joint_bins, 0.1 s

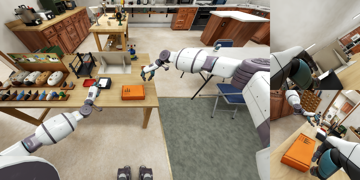R joints 89 39 -97 79 120 -51 -62, 732 -111 961, 1 4 -100, 7 100 4, 16, tips 21 40 153, 30 76 155, 6 76 155. L joints 15 55 -40 105 -72 -40 121, 668 330 907, 84 -3 -55, -55 3 -84, 24, tips 21 -36 153, 30 -80 155, 6 -80 154. Torso joints 559. Base. Head 0 50. Camera 117 0 1535, 64 0 -77, 0 -100 0

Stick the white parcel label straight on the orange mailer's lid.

127 128 128 128 128 128 128 34 128 128 128 128 128 128 128 128 128 129 122 127 118 110 125 143 52 128 128 128 128 128 128 128 128 128 129 128 128 128 128 128
